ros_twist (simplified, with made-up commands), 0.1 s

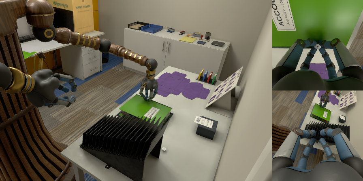R 533 -142 469, 14 78 -61, 86 -40 -31, 28, tips 0 -23 178, 24 1 179, 0 24 179, -24 0 179. L 691 532 79, 0 0 -100, -83 -56 0, 17, tips 0 19 179, 18 0 178, -1 -18 179, -19 1 178. Base. Camera 988 -653 896, -27 81 -53, 93 35 6

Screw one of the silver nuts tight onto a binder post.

right_twist: {linear: {x: 0.000, y: 0.000, z: 0.000}, angular: {x: 0.00, y: 0.00, z: 0.00}}
right_gripper: {position: 0.028}
right_thumb: {thumb_x: 0.000, thumb_y: 0.000, thumb_z: 0.000}
right_index: {index_x: 0.000, index_y: 0.000, index_z: 0.000}
right_middle: {middle_x: 0.000, middle_y: 0.000, middle_z: 0.000}
right_ring: {ring_x: 0.000, ring_y: 0.000, ring_z: 0.000}
left_twist: {linear: {x: 0.000, y: 0.000, z: 0.000}, angular: {x: 0.00, y: 0.00, z: -1.80}}
left_gripper: {position: 0.003}
left_thumb: {thumb_x: 0.000, thumb_y: 0.000, thumb_z: 0.000}
left_index: {index_x: 0.000, index_y: 0.000, index_z: 0.000}
left_middle: {middle_x: 0.000, middle_y: 0.000, middle_z: 0.000}
left_ring: {ring_x: 0.000, ring_y: 0.000, ring_z: 0.000}
cmd_vel: {linear: {x: 0.000, y: 0.000}, angular: {z: 0.00}}
